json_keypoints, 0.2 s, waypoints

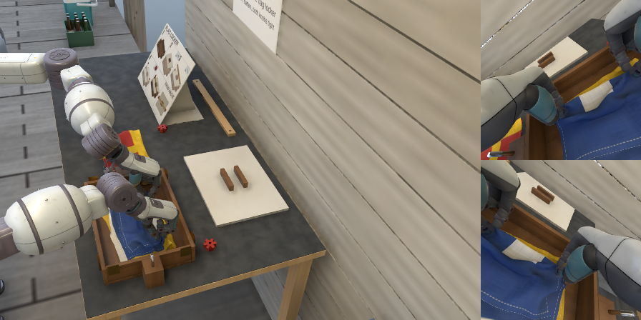R 737 -571 36, -2 0 -100, 100 1 -2, 0, tips 22 48 152, 25 68 154, 9 56 79. L 739 -387 38, 1 0 -100, -100 0 -1, 0, tips 22 -47 151, 25 -67 152, 9 -56 79. Base. Camera 551 -1469 1050, 33 71 -62, 93 -37 7
{"right": {"points": [738.5, -571.9, 156.2, 726.6, -571.6, 36.3, 746.6, -571.4, 36.0], "thumb": [22.4, 47.9, 152.2], "index": [24.9, 68.4, 153.9], "middle": [9.0, 55.6, 79.1]}, "left": {"points": [737.9, -387.0, 158.4, 729.0, -387.0, 38.3, 749.0, -387.0, 38.5], "thumb": [21.8, -46.9, 151.5], "index": [25.1, -66.7, 152.4], "middle": [8.8, -55.8, 78.8]}, "base": [0.0, 0.0, 0.000]}

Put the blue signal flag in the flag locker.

{"right": {"points": [738.5, -571.9, 158.2, 719.5, -571.6, 38.4, 753.7, -571.4, 37.9], "thumb": [21.4, 29.9, 153.2], "index": [21.9, 86.4, 154.9], "middle": [9.0, 55.6, 88.2]}, "left": {"points": [737.5, -387.8, 159.9, 721.6, -387.9, 39.7, 755.6, -387.8, 40.1], "thumb": [20.8, -29.9, 153.5], "index": [22.1, -86.8, 155.4], "middle": [8.8, -51.8, 88.8]}, "base": [0.1, -0.1, 0.000]}
